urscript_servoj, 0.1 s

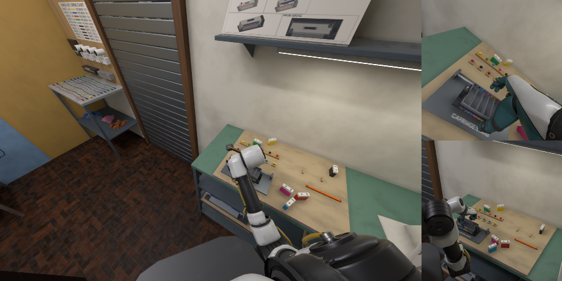R joints 5 9 116 -19 -95 45, 416 -343 83, 1 1 -100, 65 -76 0, 81, tips 15 -1 124, 24 94 126, 6 94 125, -10 40 66, -22 39 60. Torso joints 398. Base. Camera 75 -29 665, 69 -22 -69, -31 -95 0
servoj([0.0912, 0.1568, 2.0217, -0.3269, -1.6586, 0.7870])
rq_move(41)
set_thumb([0.015, -0.001, 0.124])
set_index([0.024, 0.094, 0.126])
set_middle([0.006, 0.094, 0.125])
set_ring([-0.010, 0.040, 0.066])
set_little([-0.022, 0.039, 0.060])
set_torso([0.398])
set_base([0.000, 0.000, 0.0000])

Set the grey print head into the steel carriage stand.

servoj([0.0760, 0.2144, 2.0828, -0.2208, -1.6564, 0.6939])
set_middle([0.006, 0.095, 0.126])
set_ring([-0.010, 0.041, 0.065])
set_little([-0.021, 0.039, 0.060])
set_base([0.000, 0.000, -0.0002])
